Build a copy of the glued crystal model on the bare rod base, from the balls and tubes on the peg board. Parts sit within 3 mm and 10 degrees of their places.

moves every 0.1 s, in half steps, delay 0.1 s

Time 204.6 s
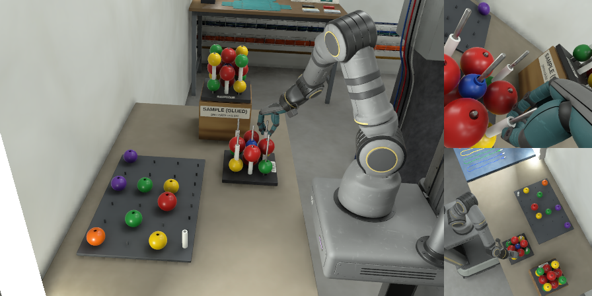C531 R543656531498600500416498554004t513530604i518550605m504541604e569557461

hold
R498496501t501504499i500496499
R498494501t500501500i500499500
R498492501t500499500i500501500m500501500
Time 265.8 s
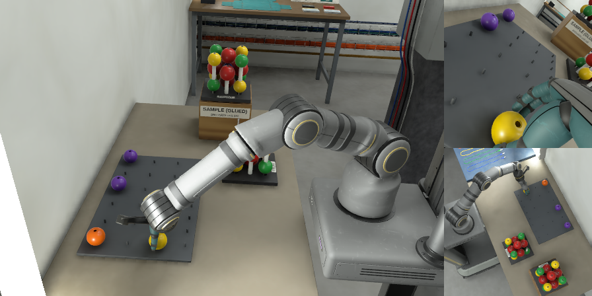C531 R468675430483598502514500599045t512510605i518568605m504568605e539589425

Rt501500500i500499500m500499500
Rt500505500i500496500m500497500
Rt500510498i500493499m500495499
Rt501517497i500488498m500493499
Rt501515497
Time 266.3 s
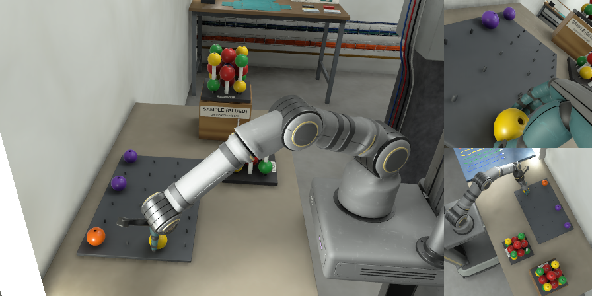C531 R468676430483598502514500599039t513514605i518565605m504565605e539590424

Rt501516497i499488498m500493499
hold
hold
Ri500489498
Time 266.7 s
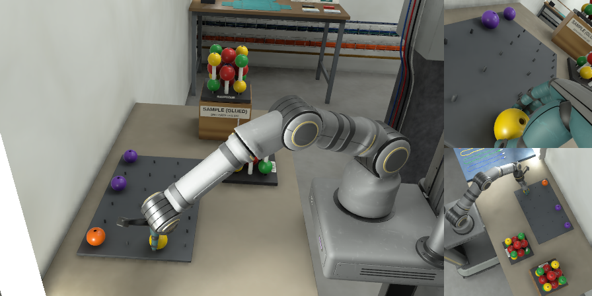C531 R468676430483598502514500599037t513514604i517563605m504564605e539590424

hold
hold
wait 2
R501498502
hold
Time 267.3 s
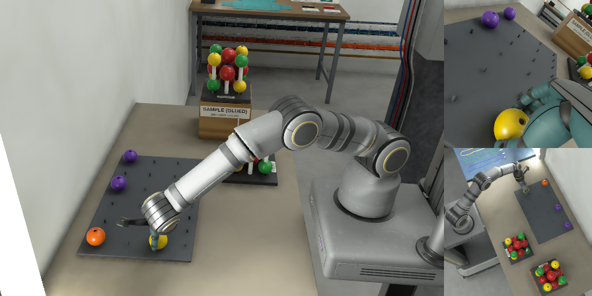C531 R468676430483598502514500599037t513514605i518563605m504564605e539590424

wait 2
R500490503
R500480503
R500464503
R501450502
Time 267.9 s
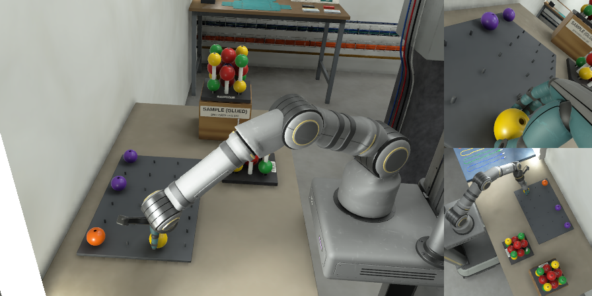C531 R468675430483598502514500599037t513514605i518563605m504564605e539589425

R501430502
R502414506
R511408522e525444524
R518412544502500499500
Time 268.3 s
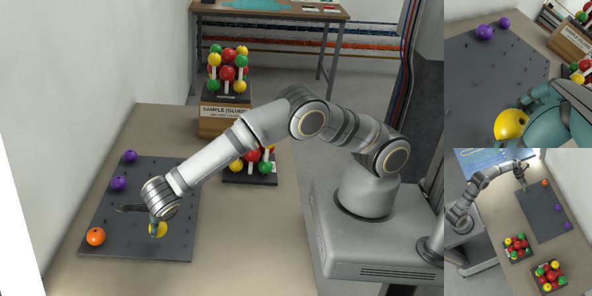C531 R468665431483598502514500599037t513514605i518563605m504564605e541585425

R533416574
R542420598
R552424613500500497500
R558428623
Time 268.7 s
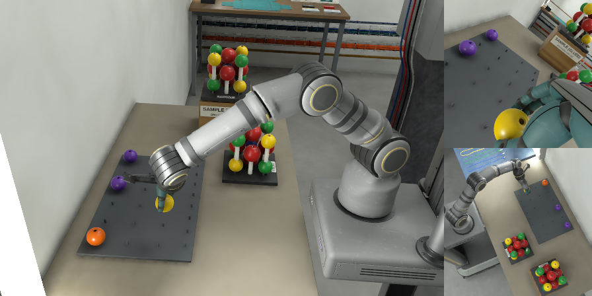C531 R473652441483598503514500599037t513514605i518563605m504564605e547574431

R559434628
R561438631500500497500
R563442632
R565446633
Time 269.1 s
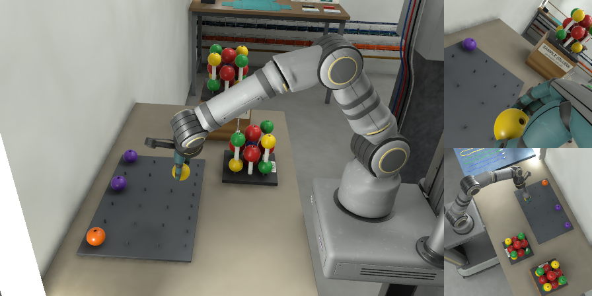C531 R481643459484599503514500599037t513514605i518563605m504564605e557563438

R565452633500502497500
R567456634
R565462636
R568466636
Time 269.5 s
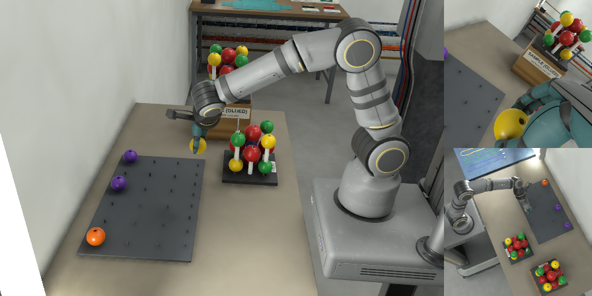C531 R491635479485599503514500599037t513514605i518563605m504564605e567557444

R568470636500500500500
R571476636
R572482638501500502500
R572490638
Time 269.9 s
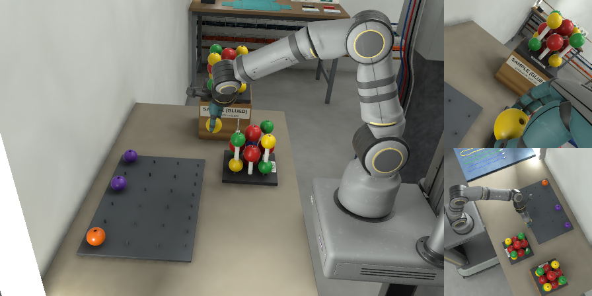C531 R501631499485599502514500599037t513514605i518563605m504564605e575554449

R574498636500500503500
R573508632
R568516620500500503500
R558524602
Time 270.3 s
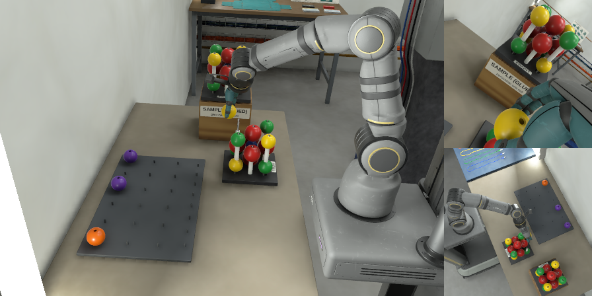C531 R512631519484599502514500599037t513514605i518563605m504564605e578553452

R544524575
R531522550
R519516529
R509508514
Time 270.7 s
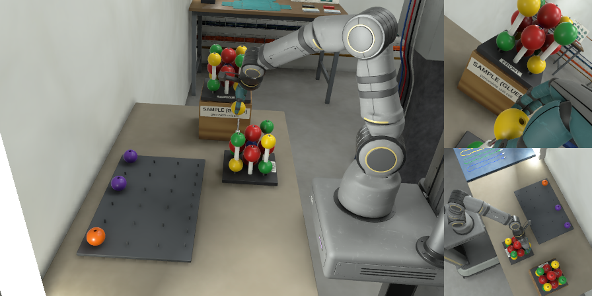C531 R519634531483599502514500599037t513514605i518563605m504564605e577553455

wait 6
R497500500
hold
hold
hold
hold
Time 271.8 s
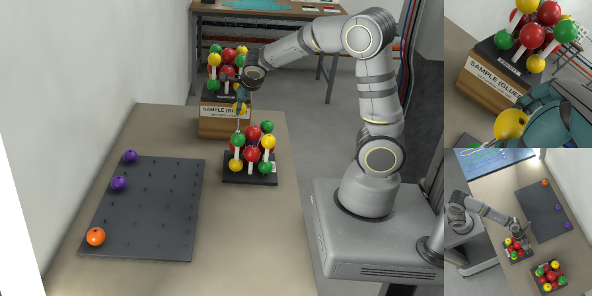C531 R519635532483599502514500599037t513514605i518563605m504564605e577554456

R499510498
R500518497
R500526497
R500528497
R499530498
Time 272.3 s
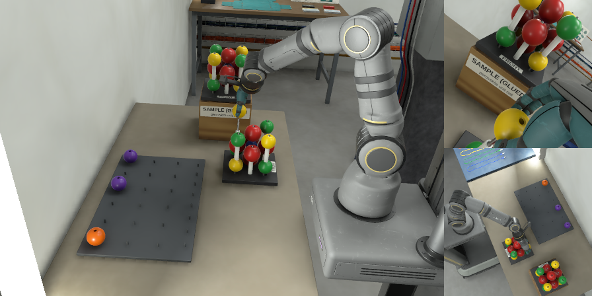C531 R519638531483599502514500599037t513514605i518563605m504564605e576554456

R499534498
R500544500
R500552500
R500550500
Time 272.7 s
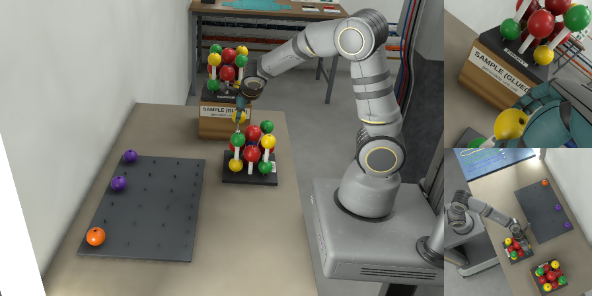C531 R519643531483599503514500599037t513514605i518563605m504564605e573555456

R498540501
R498526501
hold
hold
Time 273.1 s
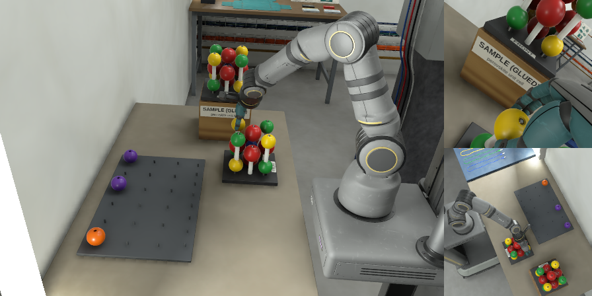C531 R519649531483599502514500599037t513514605i518563605m504564605e569557457

hold
hold
R500496500t501512498i499492499m500495499
R500494500t500504500i500497500m500498500
R500492500t500499500i500501500m500501500
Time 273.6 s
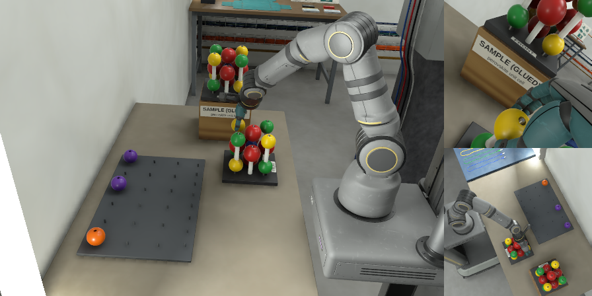C531 R519649531483599502514500599037t513514605i518563605m503564605e569557457

R500490500t500499500i500501500m500501500
R498484501t500499500i500502500m500502500
R498476501t500498500i500502500m500503500
R498456501t500496500i500504500m500504500
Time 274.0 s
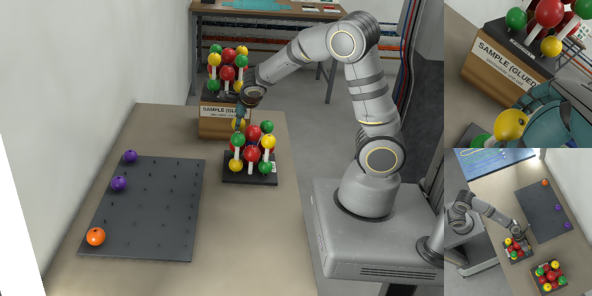C531 R519648531483599503514500599041t513512605i518566605m503566606e570556457

R499434498
R500406490t500498500
R498388476
R497382453
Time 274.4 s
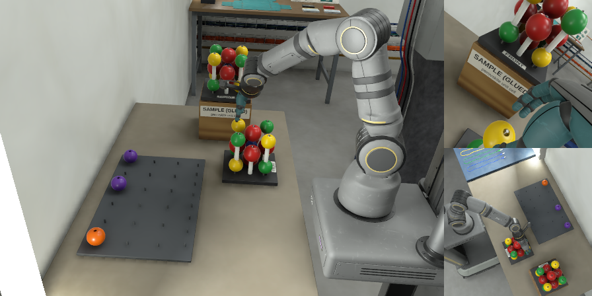C531 R519638531483598503514500599048t513509605i518569605m503569605e574554456

R497388433
R495406421
R496426420
R495448434
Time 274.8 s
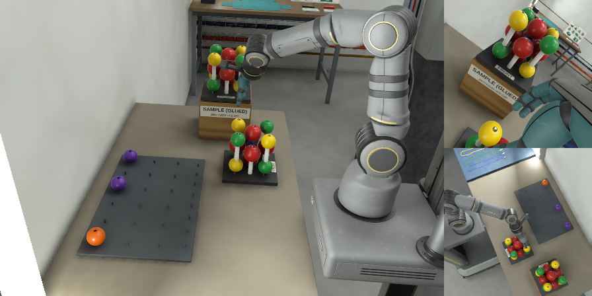C531 R519622521483598503514500599048t513509605i518569605m503570605e586551452

R497468453
R497482471
hold
hold
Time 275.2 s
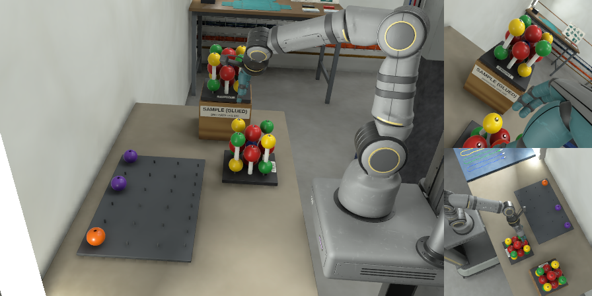C531 R518617514483598503514500599048t513509605i518569605m503570605e591551450

hold
hold
hold
hold
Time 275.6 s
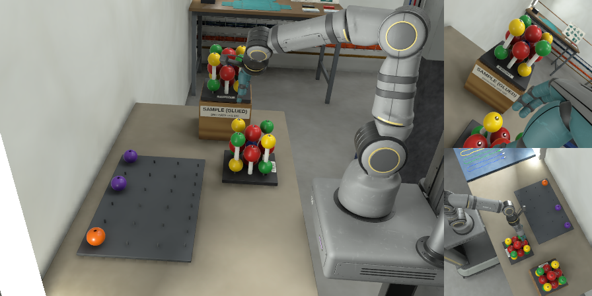C531 R518616514483599503514500599048t513509605i518569605m503570605e592550450

hold
hold
hold
hold
